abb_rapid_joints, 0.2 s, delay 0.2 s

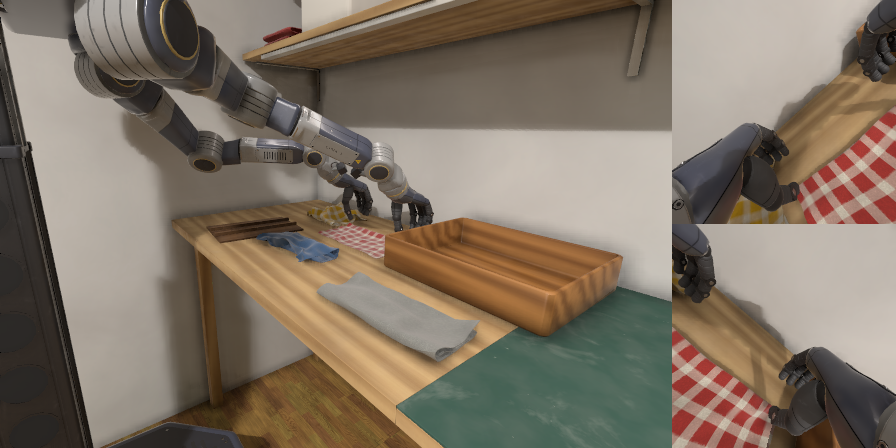R joints -40 77 111 59 -48 -30 -58, 683 -88 803, 14 2 -99, 98 12 15, 40, tips 15 20 124, 21 75 125, 4 74 125, -13 75 122, -27 77 109. L joints 23 55 -69 59 27 -47 33, 687 124 804, 14 -2 -99, -98 12 -14, 40, tips 15 -19 124, 21 -74 125, 4 -74 125, -13 -75 122, -28 -77 109. Torso joints 554. Base. Camera 0 -721 1070, 56 78 -27, 82 -58 1
T_ROB_R: MoveAbsJ [-40.3,77.5,111.1,58.8,-48.1,-30.4,-58.0], vmax, fine, tool0;
T_ROB_R: g_MoveTo 39.9;
T_ROB_R: Set_thumb [14.9,19.6,124.1];
T_ROB_R: Set_index [20.9,74.6,125.4];
T_ROB_R: Set_middle [3.7,74.3,125.1];
T_ROB_R: Set_ring [-12.5,75.1,121.5];
T_ROB_R: Set_little [-27.2,77.4,109.4];
T_ROB_L: MoveAbsJ [23.0,54.7,-69.1,59.4,27.0,-47.1,33.2], vmax, fine, tool0;
T_ROB_L: g_MoveTo 40.1;
T_ROB_L: Set_thumb [14.8,-19.3,124.3];
T_ROB_L: Set_index [20.7,-74.4,125.0];
T_ROB_L: Set_middle [3.9,-74.5,125.2];
T_ROB_L: Set_ring [-12.6,-75.0,122.0];
T_ROB_L: Set_little [-27.9,-77.3,109.2];
Set_torso [554.3];
Set_base [0.0,0.0,0.0];

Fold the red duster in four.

T_ROB_R: MoveAbsJ [-43.9,81.2,110.4,66.4,-49.8,-34.8,-58.0], vmax, fine, tool0;
T_ROB_R: g_MoveTo 47.1;
T_ROB_R: Set_thumb [15.0,15.4,124.1];
T_ROB_R: Set_index [20.9,77.7,125.4];
T_ROB_R: Set_middle [3.7,77.8,125.1];
T_ROB_R: Set_ring [-12.5,78.3,121.5];
T_ROB_R: Set_little [-27.1,80.3,109.3];
T_ROB_L: MoveAbsJ [26.1,55.2,-69.5,67.2,27.4,-53.6,34.0], vmax, fine, tool0;
T_ROB_L: g_MoveTo 46.3;
T_ROB_L: Set_thumb [14.9,-16.0,124.3];
T_ROB_L: Set_index [20.6,-77.3,124.9];
T_ROB_L: Set_middle [3.9,-77.5,125.2];
T_ROB_L: Set_ring [-12.6,-78.0,122.0];
T_ROB_L: Set_little [-27.8,-80.8,109.1];
Set_base [-0.2,-0.2,0.0];
